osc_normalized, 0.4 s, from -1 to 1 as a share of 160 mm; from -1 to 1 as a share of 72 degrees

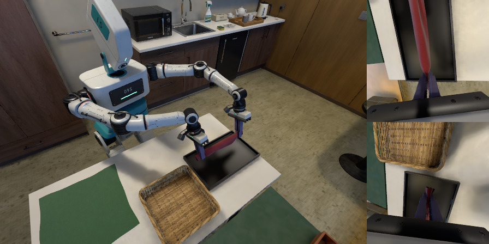R 610 101 874, 31 8 -95, -94 19 -29, 8. L 668 380 871, 29 -6 -96, -94 19 -29, 6. Base. Camera 912 -386 1651, -49 54 -69, 72 69 3

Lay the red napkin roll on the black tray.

[0.032, 0.004, -0.289, 0.000, 0.000, 0.000, 0.88, 0.038, 0.001, -0.292, -0.003, -0.002, -0.003, 0.88, 0.000, 0.000, 0.000]
